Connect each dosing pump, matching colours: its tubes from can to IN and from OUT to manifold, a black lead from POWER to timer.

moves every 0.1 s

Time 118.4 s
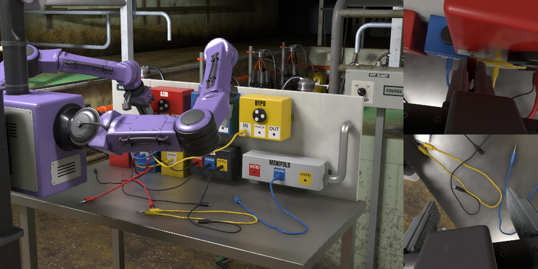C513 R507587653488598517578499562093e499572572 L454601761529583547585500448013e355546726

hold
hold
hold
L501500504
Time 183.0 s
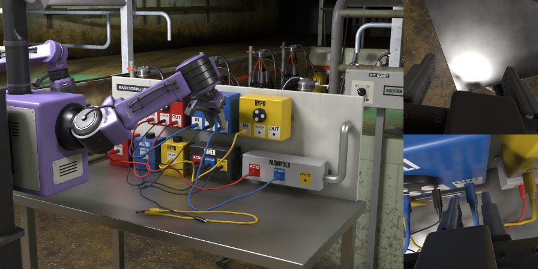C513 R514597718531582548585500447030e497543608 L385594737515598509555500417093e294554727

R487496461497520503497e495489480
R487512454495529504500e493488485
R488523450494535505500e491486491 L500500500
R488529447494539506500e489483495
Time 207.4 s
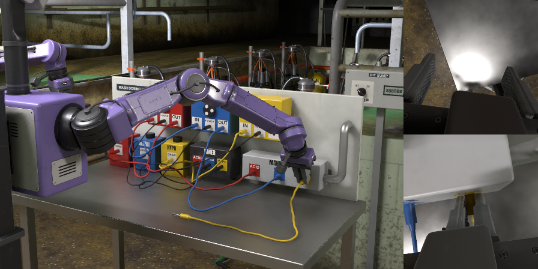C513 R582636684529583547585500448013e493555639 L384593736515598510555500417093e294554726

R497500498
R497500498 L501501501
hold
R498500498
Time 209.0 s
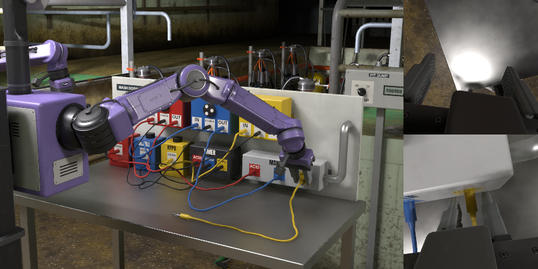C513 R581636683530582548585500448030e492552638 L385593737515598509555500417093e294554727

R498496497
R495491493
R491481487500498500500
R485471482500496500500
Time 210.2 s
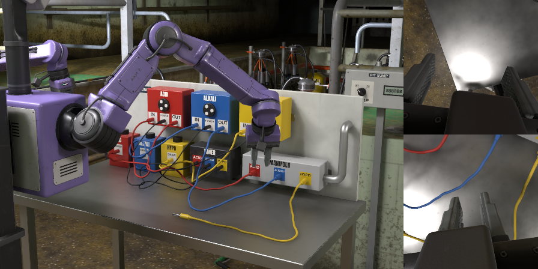C513 R541616662497589545600499508027e475522625 L385593737515599509555500417093e294554727

R429502468491465500500e469477492
R430507468491465499500e468480494
R431512469492465498500e468483496
R433517469492465497500e468486502
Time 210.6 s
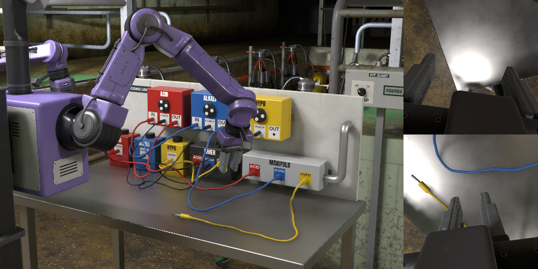C513 R517618651484593532588499548027e463514622 L385594737514599509555500417093e294554727

R438524471493466496500e471492513
R446530474493467496500e479497516
R460531480495473497500e490501514
R474526487496481498500 L501500500
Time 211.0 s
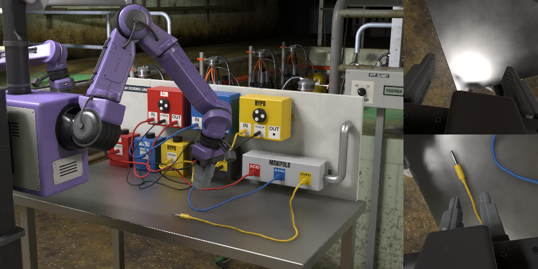C513 R499628642479596518564500577027e455512626 L384594737515598509555500417093e294554727

R487516493498489499500
R495508497
hold
hold
hold
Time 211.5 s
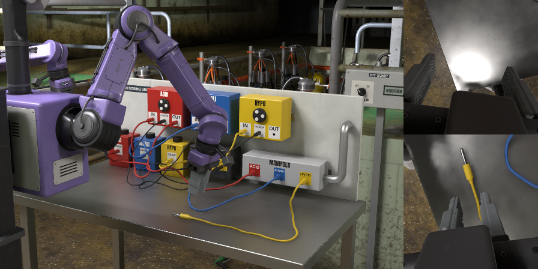C513 R496631641479597515559500581027e456513627 L385593737515598509555500417093e294554727

hold
R497508503503499503500
R492517506506497508500
R485531511510494515500
R481540514513491520500e564531486
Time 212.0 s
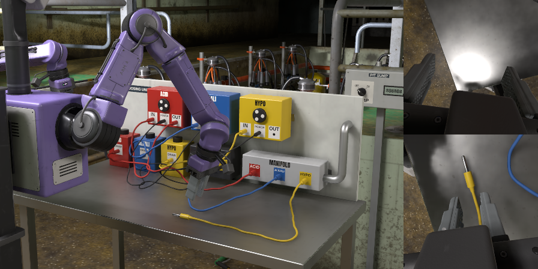C513 R494636643470593520556500583027e465515625 L384593737515598509555500417093e294554727

R482542513512492519500e562537489
R486536510509494515500e548536493
R492525506505497508500e529525497
R496515502
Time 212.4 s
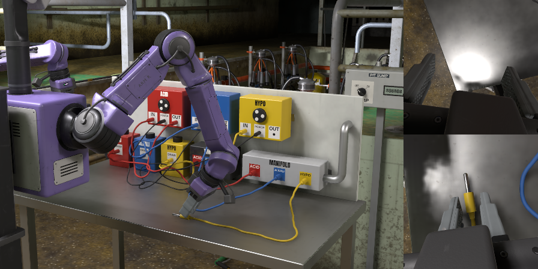C513 R489650647450582527549501587027e483528622 L385593736515598509555500417093e294554727

hold
R500502500500500499473
hold
R500500500500500500500
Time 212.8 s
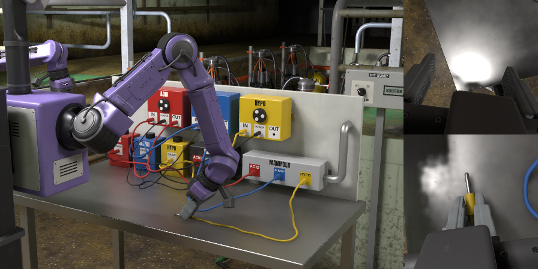C513 R488651647450582527548500588013e485529622 L385593736515598509555500417093e294554727

hold
hold
hold
R500491500500501500500
R501479501500503500500
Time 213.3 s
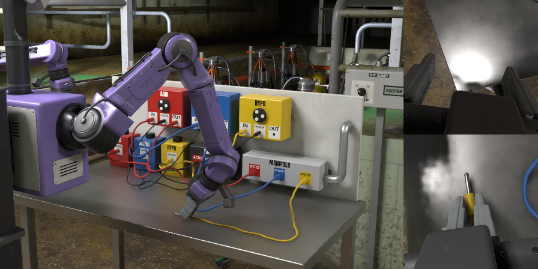C513 R489650647450582528549500587013e484529622 L385593737515599509555500417093e294554727

R503460503500510500500
R506445505500518500500e461464483
R511434509500527500500e449461485
R518431513500533500500e439465501
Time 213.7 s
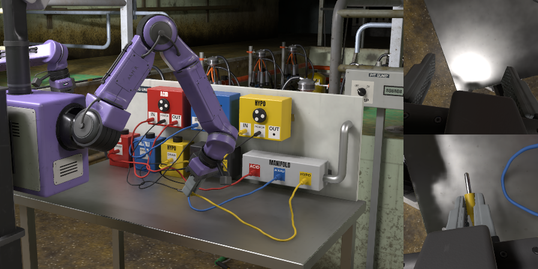C513 R491631649459583538568500573013e472517617 L385593736515599509555500417093e294554727

R527432519500537501500e438475519
R535437524501539501500e442487535
R545445530501539501500e456498540
R552455534501539500500e472503532
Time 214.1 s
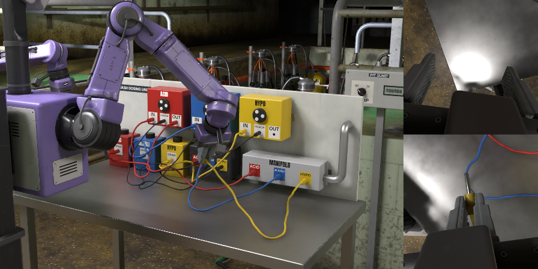C513 R504609657480582553594500534013e451511626 L385593737515598509555500417093e294554727

R560467537501538500500e489507524
R564479539501539500500e501510522
R568489540501539500500e509515526
R569495541500539499500e512519531
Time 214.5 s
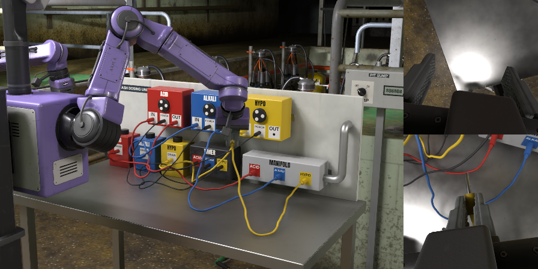C513 R527601671506582557599501488013e450514635 L385593736515598509555500417093e294554727

R567499541500537499500e515521530
R562500540500534499500
R550501536501526499500
R538501531500517499500
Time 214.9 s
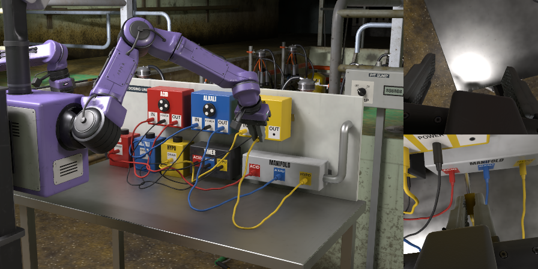C513 R547601684527582550588501452013e456522645 L385593737515598509555500417093e294554727

R524501523500509499500
R514501515
R506501508
R502500503
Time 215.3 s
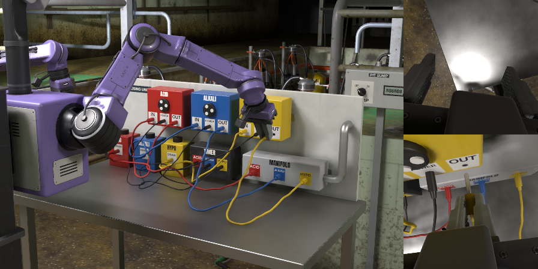C513 R552602690530582549585500448013e459526648 L385593737515598509555500417093e294554727

hold
hold
R502500503
R504501506
R506501510
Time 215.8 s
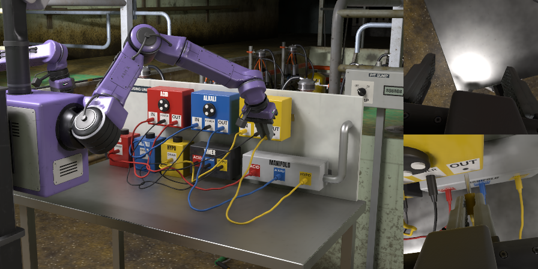C513 R553602691530582549585500448013e459526649 L385593736515598509555500417093e294554727

R506501510
R504500508
hold
R500500501
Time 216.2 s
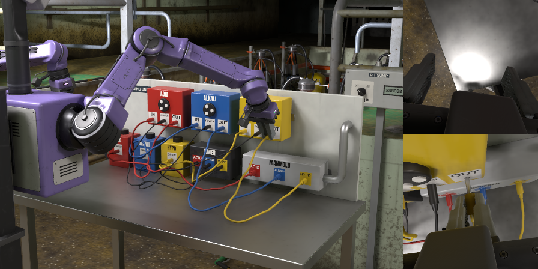C513 R554602693530582549585500448013e461528649 L385593736515598509555500417093e294554727

hold
hold
R503500505e502505504
R506500510e505508506
R509500515e507510506
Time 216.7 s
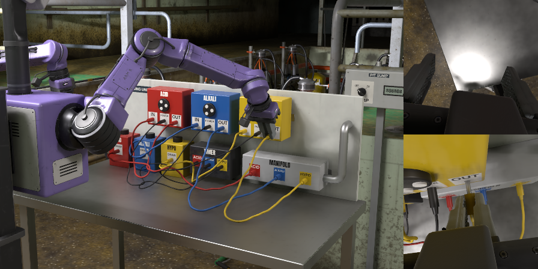C513 R555602695530582548585500448013e461529650 L385593736515598509555500417093e294554727

R510500517e509510505
R512500519e509511504
R512500520e508511504
R512501521e506508504
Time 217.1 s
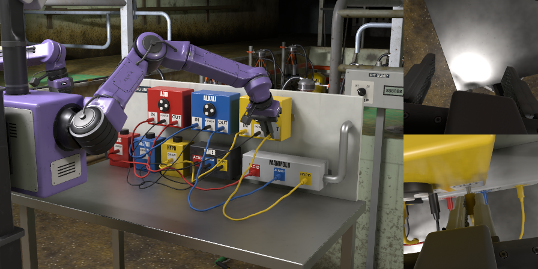C513 R556601696528584546585500448013e464533652 L384593735515598510555500417093e294554727

Re504505503 L503502505
hold
R507501514503500498500
R506500512
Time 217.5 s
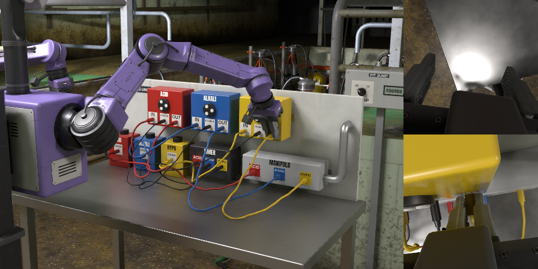C513 R558602698529584547585500448013e465533652 L384593736515598510555500417093e294554727

hold
hold
R502500504 L503502504
R499500498
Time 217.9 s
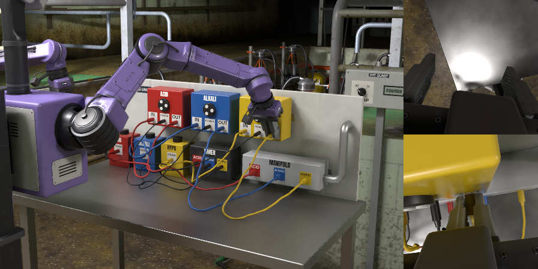C513 R558602698529583547585500448013e465533652 L384593736515598510555500417093e294554726

R498500497
L500501501
R498500498
R498500498 L500500499
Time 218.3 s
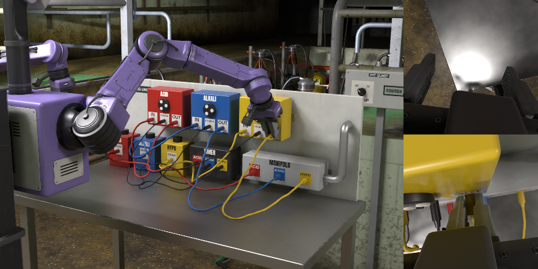C513 R558602698530582549585500448013e463531652 L385593737514599509556500417093e294554726

hold
R499499500500500500500 B500500500
hold
hold
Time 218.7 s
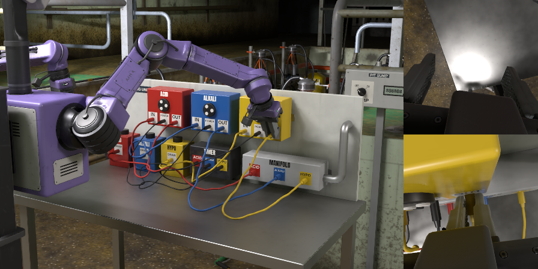C513 R557602698530582548585500448013e463531652 L385594737515598509556500417093e294554727

hold
R499499499500500500517
hold
R498500497
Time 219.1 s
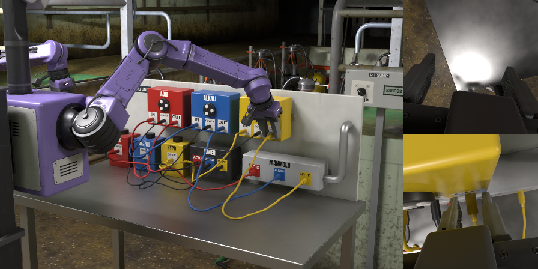C513 R557602698530582548585500448030e463531651 L385593737515598509556500417093e294554727

hold
hold
hold
hold
R498496497
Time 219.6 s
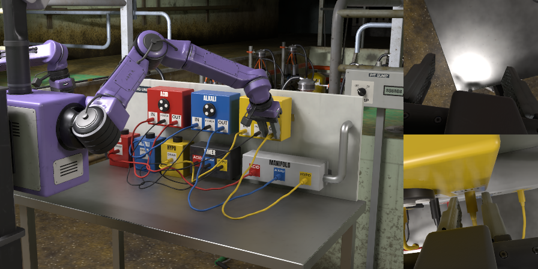C513 R557602698530582548585500448030e463531651 L385594737515598509556500417093e294554727

R496491493
R492482487500499500500
R487473481500497500500
R478469475497490502500
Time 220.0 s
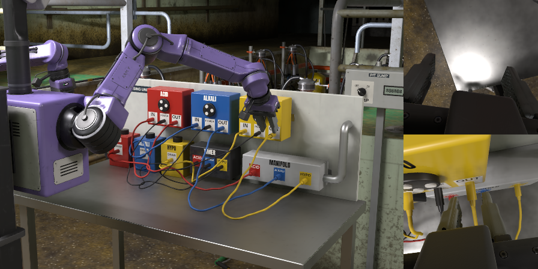C513 R554595693529582549586500449030e460527649 L385594737515599509556500417093e294554727

R469469470494482503540e485477479
R459475466491474504540e485477478
R451482462489468504540e483478477
R446489458488464503523e481480477
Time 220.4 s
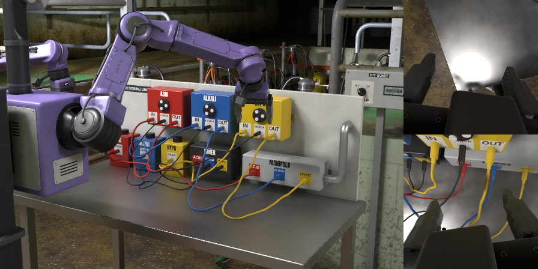C513 R539587681511588546598499479094e454518641 L385593737515599509556500417093e294554727

R444494456487463502500e479483480
R445498455486462501500e475485484
R445500454486462499500e471487487
R447501455487463498500e466490489
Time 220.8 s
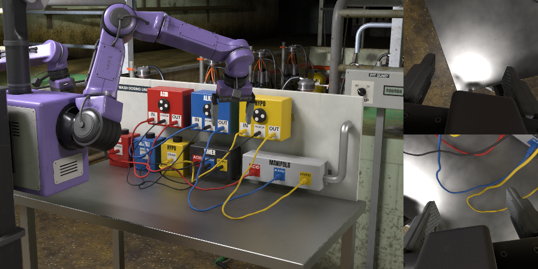C513 R520586665493594532597499524093e445512635 L385593737515599509556500417093e294554727

R450501457488465497500e463493491
R460501465490472497500
R471501474492479497500
R484501485495488499500
